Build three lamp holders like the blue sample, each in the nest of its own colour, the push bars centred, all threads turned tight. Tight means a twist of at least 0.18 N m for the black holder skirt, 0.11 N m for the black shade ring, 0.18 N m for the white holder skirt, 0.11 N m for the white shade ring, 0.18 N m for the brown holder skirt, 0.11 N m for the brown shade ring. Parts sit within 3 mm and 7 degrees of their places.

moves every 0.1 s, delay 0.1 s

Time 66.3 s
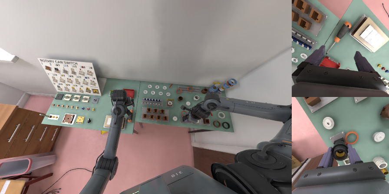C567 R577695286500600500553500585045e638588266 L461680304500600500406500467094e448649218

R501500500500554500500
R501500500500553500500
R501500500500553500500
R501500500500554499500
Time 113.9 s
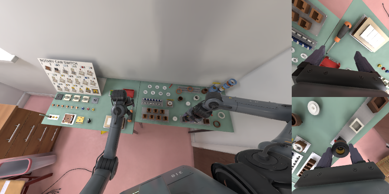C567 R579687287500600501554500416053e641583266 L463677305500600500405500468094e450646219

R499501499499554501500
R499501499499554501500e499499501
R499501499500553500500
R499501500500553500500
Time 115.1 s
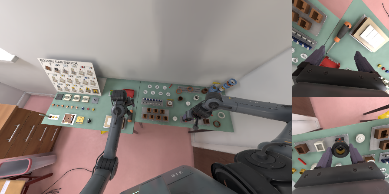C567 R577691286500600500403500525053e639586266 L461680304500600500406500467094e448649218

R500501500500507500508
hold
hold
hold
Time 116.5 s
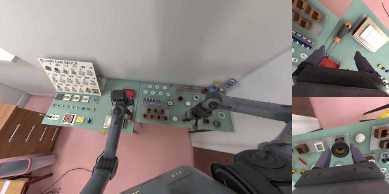C567 R579688286500600500400500491061e641584266 L463677305500600500405500468094e450646219

R500500500500446500500
R500500500500446500500
R500500500500446500500e500497502
R501500500501447500500
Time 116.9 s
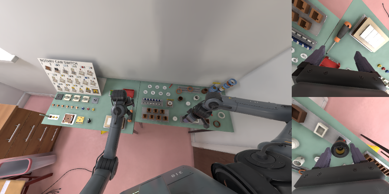C567 R579688287500600500438500421061e641583266 L463677305500600500405500468094e450646219

R500500500501447500500
R500500499500446500500
R500500500500446500500
R500500501500447500500
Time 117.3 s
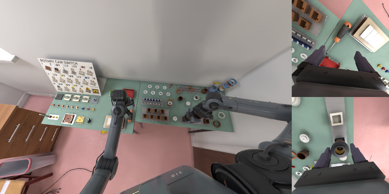C567 R577691286500600500516500401061e639585266 L461680303500600500406500467094e448649218

R500500500500447500500
R500500500500446500500
R500500500500446500500
R500500500500447500500
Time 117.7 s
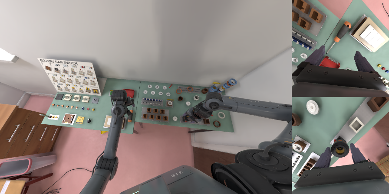C567 R579688287500600500583500444061e641582267 L463677305500600500405500468094e450646219

R500500500501447500500
R500500500501446500500
R500500500500446500500
R499500500500446500500
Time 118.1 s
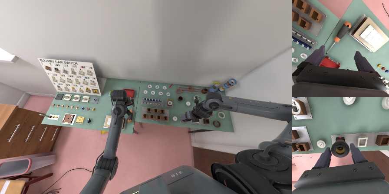C567 R577691286500600500597500522061e639585266 L461680303500600500406500467094e448649218

R500500500500447500500
R500500500500447500500
R500500501500446500500
R500500500500446500500
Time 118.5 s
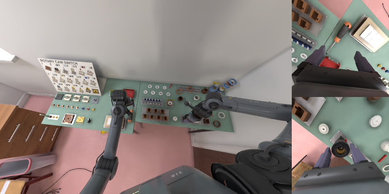C567 R577691286500600500551500586061e639585266 L461680304500600500406500467094e448649218

R500500500500447500500
R500500500500447500500
R500500500500446500500
R500500500500449500483e501496502
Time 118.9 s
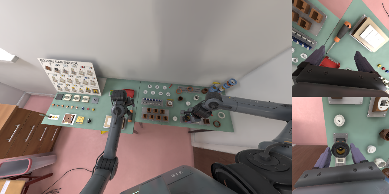C567 R577691286500600500482500598061e639585266 L461680304500600500406500467094e448649218

R500500500500465500500
R500500500500483500500
R500500499500494500500
R500500500
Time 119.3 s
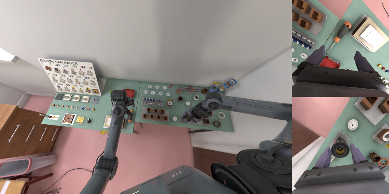C567 R579688287500600500434500576061e641582267 L463677305500600500405500468094e450646219

hold
R500500501500500500500
hold
hold
R500500500
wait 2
R500500500500523500500
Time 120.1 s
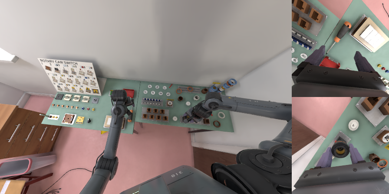C567 R577691286500600500433500574054e639585267 L461680304500600500406500467094e448649218

R500500500500545500500
R501500500500552500500
R501500500500553500500
R501500500500554500500
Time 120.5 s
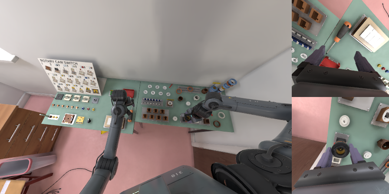C567 R577691286500600500490500600054e639585267 L461680304500600500406500467094e448649218

R501500500500554500500
R500500499500554499500
R500500499500553499500
R500500499500553500500
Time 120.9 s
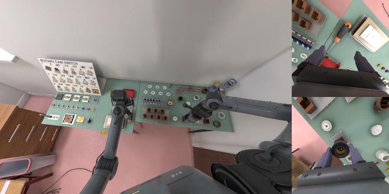C567 R579688287500600500567500574054e641583267 L463677305500600500405500468094e450646219

R500500499499554501500
R500501499499554500500
R500501499499554500500
R500500499500554500500
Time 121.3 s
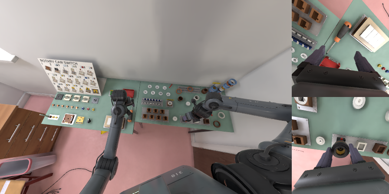C567 R579688287500600500599500512054e641583267 L463677305500600500405500468094e450646219

R500501499500553500500
R499501499499553500500
R499501499499554501500
R499501499500554501500
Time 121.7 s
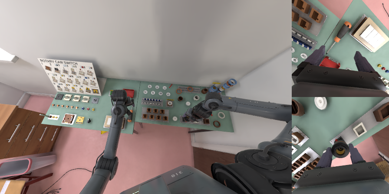C567 R579688287500600500570500429054e641583266 L463677305500600500405500468094e450646219

R499501499500554500500
R499501499499554500500
R499501499499553501500
R499501499500553501500e500496502
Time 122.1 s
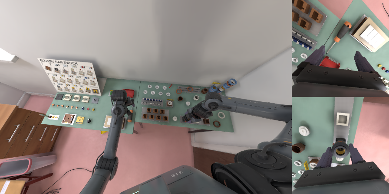C567 R579688287500600500495500400054e641583266 L463677305500600500405500468094e450646219

R499501500500554500500
R499501500499554500500
R499501500500554501500
R499501500500554501500
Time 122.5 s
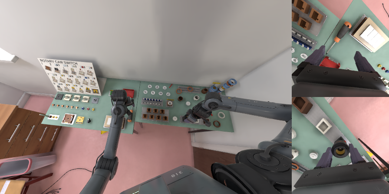C567 R577691286500600500424500434054e639586266 L461680304500600500406500467094e448649218

R499501500500554500500
R499501500500553500500
R500501500500550501500
R500501500500535501500
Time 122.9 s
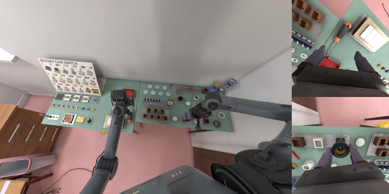C567 R579688286500600500401500510054e641583266 L463677305500600500405500468094e450646219

R500501501500518500510
R500501501500507500507
hold
hold
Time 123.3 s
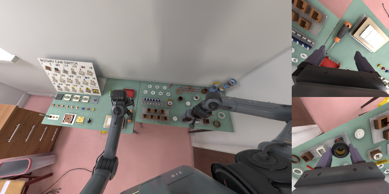C567 R577691286500600500406500535055e639586266 L461680304500600500406500467094e448649218

R500500500
hold
R500500500500496500500
R500500500500478500500
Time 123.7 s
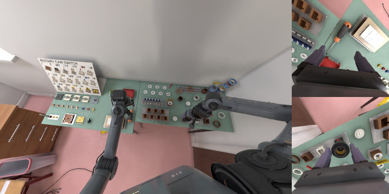C567 R577691286500600500405500532061e639586266 L461680304500600500406500467094e448649218

R500500500500459500500
R500500500500450500500
R500500500500449500500
R500500500500449500500
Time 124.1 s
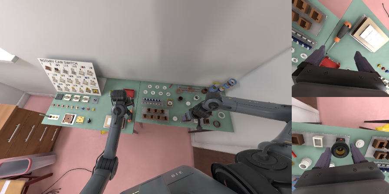C567 R577691286500600500407500464061e639586266 L461680304500600500406500467094e448649218

R500500501501448500500
R500500501501448500500
R500500500500449500500
R500500500500449500500
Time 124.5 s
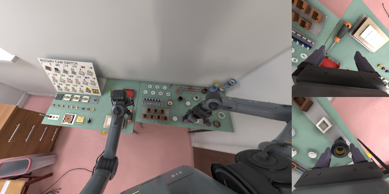C567 R577691286500600500459500409061e639586266 L461680304500600500406500467094e448649218

R500500500500448500500
R500500500500449499500
R500500500500449500500
R500500500500448500500
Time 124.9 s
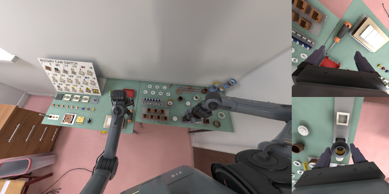C567 R576691286500600500536500407061e639586266 L461680304500600500406500467094e448649218

R501500500500451500483
R500500500500466500500
R500500500500483500500
hold
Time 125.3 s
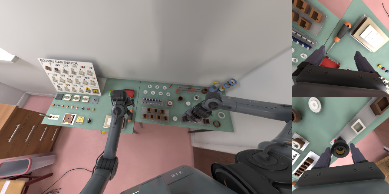C567 R577691286500600500578500437061e639586266 L461680304500600500406500467094e448649218

R500500499500499500500
hold
R500500500
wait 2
R500500500500520500500
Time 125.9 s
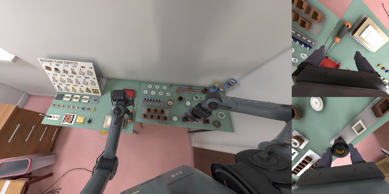C567 R579689287500600500578500437053e641583267 L463677305500600500405500468094e450646219

R500500500500539500500
R500500500500546500500
R500500500500546500500
R500500499500546500500
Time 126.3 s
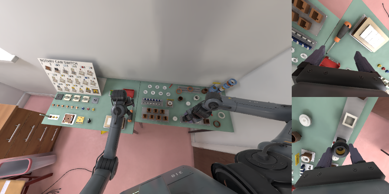C567 R579689287500600500525500403053e641583266 L463677305500600500405500468094e450646219

R500500499500547500500
R500500500500547500500e499498502
R500500500499546500500
R500500500499546500500
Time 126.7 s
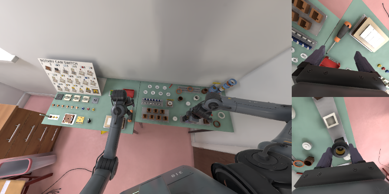C567 R579689287500600500456500410053e641583267 L463677305500600500405500468094e450646219

R500501499500545500500
R500500499500537500500
R500500499500528500500
R500500499500523500500
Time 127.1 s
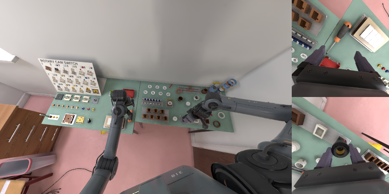C567 R579689287500600500415500448053e641584266 L463677305500600500405500468094e450647219

R500500499500523500500
R500500499499524501500
R500500499499522501500
R500500499499515500500
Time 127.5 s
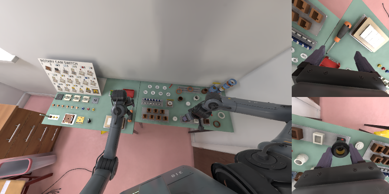C567 R579689287500600500403500477053e641583266 L463677305500600500405500468094e450646219

hold
hold
R500500499500503500512
hold
hold
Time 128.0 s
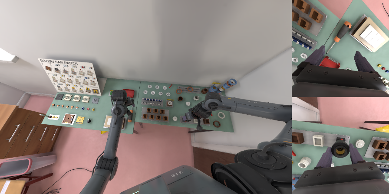C567 R579689287500600500402500481053e641584266 L463677305500600500405500468094e450647219

R500500500
hold
hold
hold
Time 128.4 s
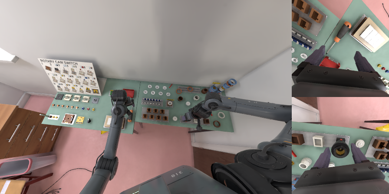C567 R577692286500600500402500483065e639586266 L461680304500600500406500467094e448649218

R500490500500500500488
R501480502
R507479510
R514485520500499500500
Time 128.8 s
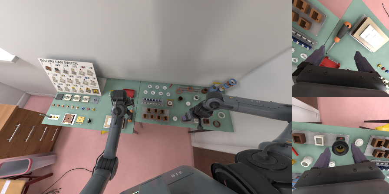C567 R577686287500600500401500483065e640582265 L461680304500600500406500467094e448649218

R521494530
R526500539500499500500
R529503543500498500500
R530504544500498500500
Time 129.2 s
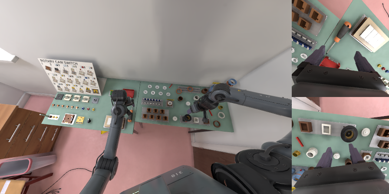C567 R587684301500600500402500481053e640579265 L461680304500600500406500467094e448649218

R530504545500498500500
R530504544
R528504541500499500500
R525505538
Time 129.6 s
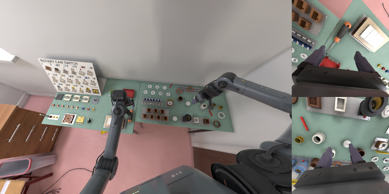C567 R600686320500600499402500479053e638584268 L461680304500600500406500467094e448649218

R519511529501499500500
R513519520
R507524509500499499500
R502523503
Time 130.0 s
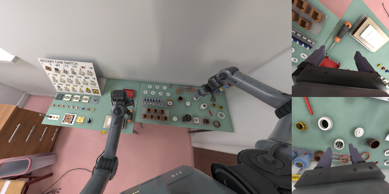C567 R611689332499600500402499478053e636588273 L463677305500600500405500468094e450647219

R500515500
hold
hold
hold
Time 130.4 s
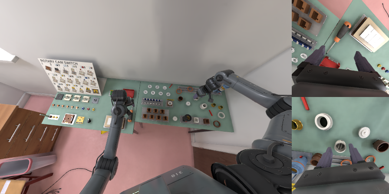C567 R608697332500600500403500477053e633593273 L461680304500600500406500467094e448649218

hold
R500507499
R501514499e498503502
R500518499
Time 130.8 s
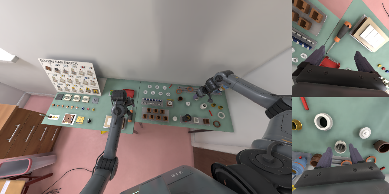C567 R611698332500600500403500477053e635591274 L463677305500600500405500468094e450647219

R500517501501501500500
R500511501
R500504500500500500500
R500500500
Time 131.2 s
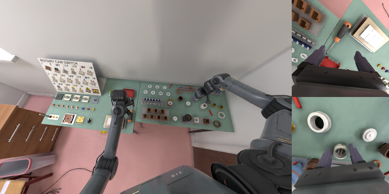C567 R608705332500600500403500477053e631596274 L461679304500600500406500467094e448649218

R500499500500500500480
hold
R500500500
hold
hold
